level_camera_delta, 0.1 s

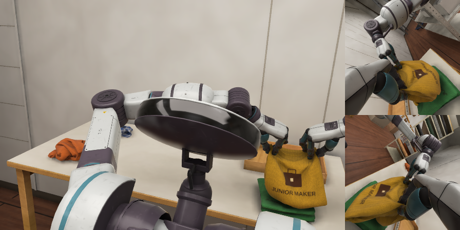R 517 456 1037, 0 87 49, -97 -12 22, 0, tips 21 44 154, 31 62 155, 6 65 154. L 383 456 1066, 21 87 44, -97 13 22, 0, tips 21 -43 155, 29 -63 155, 5 -63 155. Base. Camera 1487, 1 30 96, 100 -3 0

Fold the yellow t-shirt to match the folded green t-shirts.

R500493500t503523492i498486494m500494497 L500494500t502476492i499516494m501506497 B500500500
